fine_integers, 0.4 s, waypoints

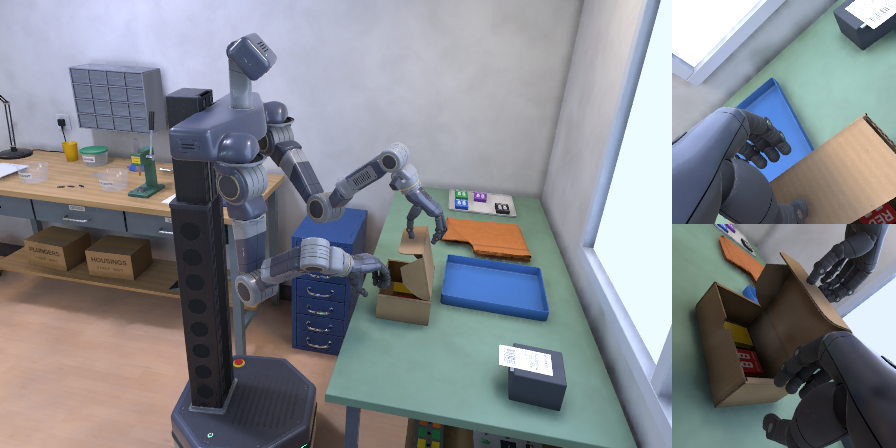R 422 -248 128, 34 18 -92, 65 67 37, 28, tips 15 25 124, 21 68 125, 4 69 125, -12 70 122, -28 72 110. L 559 -106 218, -6 1 -100, -98 20 6, 47, tips 14 -16 124, 21 -79 125, 4 -79 125, -12 -79 122, -27 -81 109. Base. Camera 405 -1384 816, -6 91 -41, 100 8 3
42162,-24751,12768,11026,26356,4467,2847,1530,2535,12402,2084,6842,12540,426,6923,12514,-1211,6990,12156,-2754,7209,10961,55923,-10627,21755,19642,-23979,-665,4745,1438,-1644,12377,2117,-7853,12502,425,-7925,12509,-1227,-7892,12177,-2702,-8102,10915,0,0,0

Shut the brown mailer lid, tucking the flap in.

45317,-29277,12664,13793,24550,5632,2822,1432,2545,12402,2085,6820,12539,427,6914,12516,-1212,6936,12157,-2754,7109,10961,55354,-10534,18457,19557,-23867,-1041,2470,1597,-3042,12217,2116,-7053,12391,426,-7411,12447,-1225,-7210,12179,-2795,-7334,10915,21,19,0
